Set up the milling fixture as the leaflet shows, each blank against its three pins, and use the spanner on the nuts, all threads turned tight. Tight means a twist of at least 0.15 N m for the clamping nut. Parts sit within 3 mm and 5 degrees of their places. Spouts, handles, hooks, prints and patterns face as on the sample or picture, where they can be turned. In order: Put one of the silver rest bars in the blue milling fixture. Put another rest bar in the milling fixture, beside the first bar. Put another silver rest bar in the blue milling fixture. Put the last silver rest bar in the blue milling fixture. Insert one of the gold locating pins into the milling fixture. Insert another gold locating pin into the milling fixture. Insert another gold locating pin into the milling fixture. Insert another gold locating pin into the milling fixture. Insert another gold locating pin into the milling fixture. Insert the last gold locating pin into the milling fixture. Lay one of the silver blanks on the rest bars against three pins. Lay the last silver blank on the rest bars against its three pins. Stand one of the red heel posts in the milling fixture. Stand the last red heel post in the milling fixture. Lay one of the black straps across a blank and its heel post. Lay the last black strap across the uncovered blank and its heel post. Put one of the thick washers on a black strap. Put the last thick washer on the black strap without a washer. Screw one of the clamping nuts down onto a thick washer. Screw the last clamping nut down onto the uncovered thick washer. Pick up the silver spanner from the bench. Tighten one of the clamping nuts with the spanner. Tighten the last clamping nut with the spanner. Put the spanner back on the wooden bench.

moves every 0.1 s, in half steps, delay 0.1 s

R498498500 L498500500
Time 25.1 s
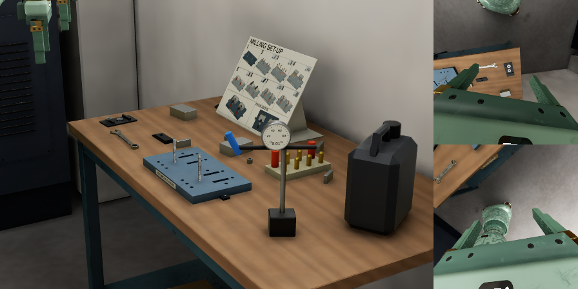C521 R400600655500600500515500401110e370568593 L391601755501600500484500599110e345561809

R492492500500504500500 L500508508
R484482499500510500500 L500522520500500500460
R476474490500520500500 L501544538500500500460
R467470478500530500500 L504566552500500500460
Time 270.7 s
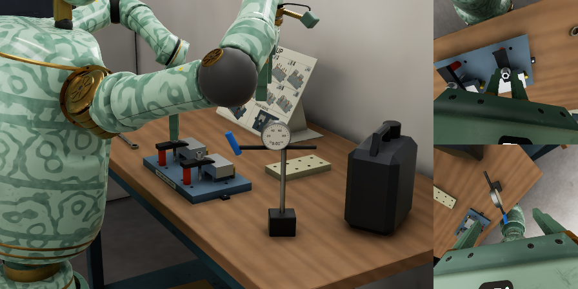C521 R523600584499600500487500401110e505576521 L472657679500600500487501599022e430585735

L500498500500390500500
L500498500500396500500
L498498500500434500500
hold
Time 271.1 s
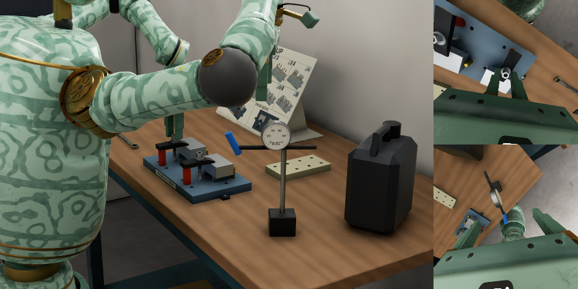C521 R523600584499600500487500401110e505576521 L472658679500600500423501563022e430577733

L500498498500496500500
L500500498500500500477
hold
hold
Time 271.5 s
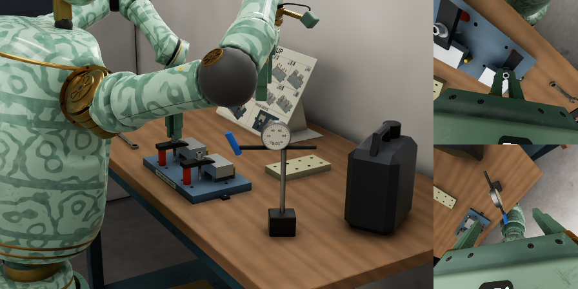C521 R523600584499600500487500401110e505576521 L472657679500600500420501560013e430576732

hold
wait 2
L498500500500544500500
L498500500500590500500
L498500500500610500500
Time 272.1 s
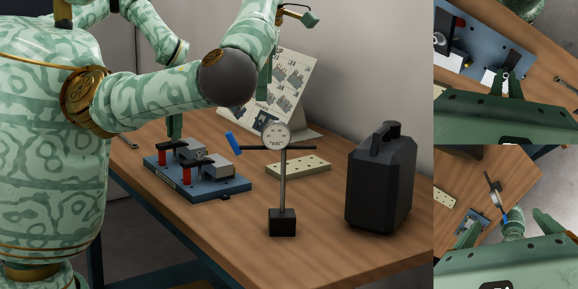C521 R523600584499600500487500401110e505576521 L472657679500600500434501575012e430577733

L498500500500610500500
L498500500500610500500
L498500500500610500500
L498500500500610500500e498542511
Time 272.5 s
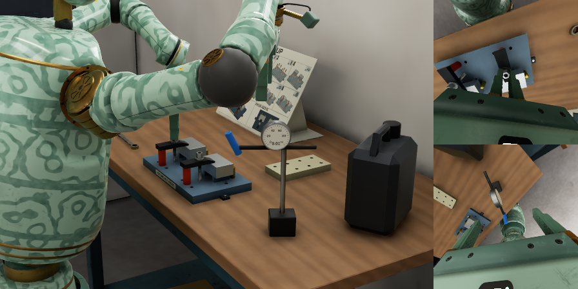C521 R523600584499600500487500401110e505576521 L472657679500600500508500600012e430584735

L498500500500610500500
L498500500500610500500
L498500500500610500500
L498500500500610500500
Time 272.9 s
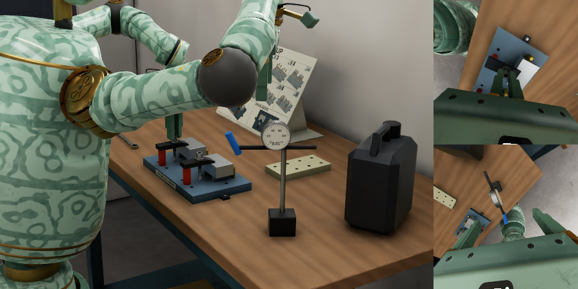C521 R523600584499600500487500401110e505576521 L472657678500600500577500563012e430592737

L498500500500610500500
L498500500500610500500
L498500500500610498500
L498500500500610498500e496540503
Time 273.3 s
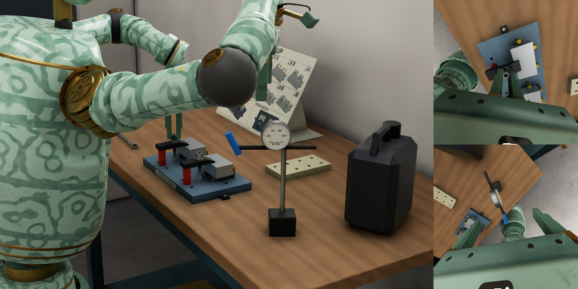C521 R523600584499600500487500401110e505576521 L472658678501600500599499489012e429599738

L498500500500610500500
L500500500500610500500
L500500500500610498500
L500500500500610498500e495542497
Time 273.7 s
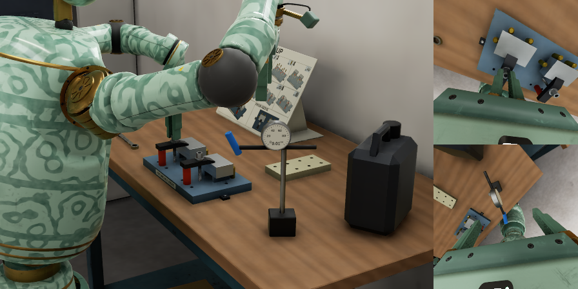C521 R523600584499600500487500401110e505576521 L471658679501600500561499421012e429606738

L500500500500610500500
L500500500500610498500
L500500498500610498500
L500500498500610500500e500540490
